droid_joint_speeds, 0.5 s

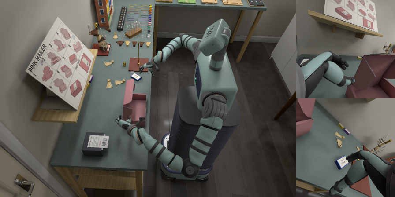R joints 21 67 -30 137 63 -105 108, 389 -280 940, 0 1 -100, 96 -26 0, 81, tips 13 -11 103, 18 89 104, 4 90 105. L joints 22 51 -20 108 87 -39 54, 504 162 1007, 5 -87 -50, -100 -1 -9, 34, tips 13 -16 105, 17 -63 105, 3 -62 105. Torso joints 294. Base. Camera 367 849 2042, 0 -63 -78, -100 -3 2

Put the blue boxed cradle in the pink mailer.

[0.32, -0.28, -0.09, -0.48, 0.17, -0.50, 0.53, 0.00, 0.000, 0.000, 0.000, 0.000, 0.000, 0.000, 0.000, 0.000, 0.000, 0.00, 0.00, 0.00, 0.01, 0.00, 0.00, 0.00, 0.58, 0.000, 0.000, 0.000, 0.000, 0.000, 0.000, 0.000, 0.000, 0.000, 0.000, 0.000, 0.000, 0.000]
